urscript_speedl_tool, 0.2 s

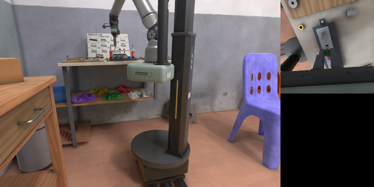R -219 -68 1425, 0 100 0, -6 0 100, 14. Base. Camera 876, 0 26 97, 100 1 0

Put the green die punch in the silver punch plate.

speedl(in_tool([0.000, 0.000, 0.034, 0.00, 0.00, 0.00]), a=5)
rq_move(255)
set_base([0.000, 0.000, 0.00])
